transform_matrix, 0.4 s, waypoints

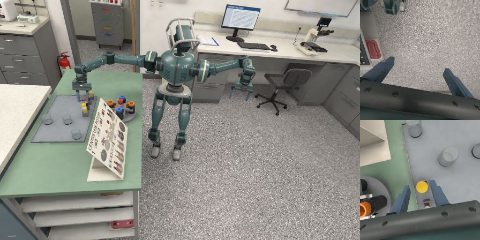R 472 -595 140, 42 10 -90, 24 -97 0, 45. L 335 473 285, 0 0 -100, 0 100 0, 110. Base. Camera 1545 81 1034, -76 1 -65, -10 99 13
right matrix: 0.875 0.241 0.421 0.472 0.218 -0.970 0.103 -0.595 0.433 0.001 -0.901 0.140; gripper: 0.045
left matrix: -1.000 -0.002 0.002 0.335 -0.002 1.000 0.000 0.473 -0.002 0.000 -1.000 0.285; gripper: 0.110
base: 0.000 0.000 0.000

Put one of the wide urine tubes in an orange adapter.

right matrix: 0.876 0.233 0.422 0.472 0.210 -0.973 0.100 -0.598 0.433 0.001 -0.901 0.101
left matrix: -1.000 -0.002 0.001 0.335 -0.002 1.000 0.000 0.473 -0.001 0.000 -1.000 0.284
